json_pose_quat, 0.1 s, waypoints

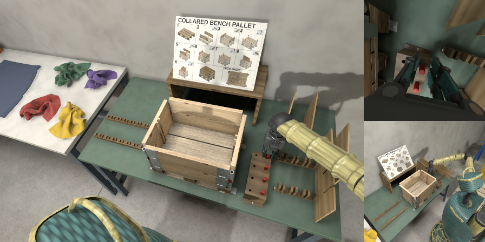R 723 -274 108, 0 0 -100, 8 -100 0, 28. Base. Camera 136 -205 1062, 51 33 -79, 41 -90 -11
{"arm": {"position": [0.723, -0.274, 0.108], "rotation": [0.001, 0.999, 0.038, -0.001], "gripper": 0.028}, "base": [0.000, 0.000, 0.000]}

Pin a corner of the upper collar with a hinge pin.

{"arm": {"position": [0.723, -0.274, 0.106], "rotation": [-0.003, 0.999, 0.043, -0.002]}, "base": [0.000, 0.000, -0.001]}
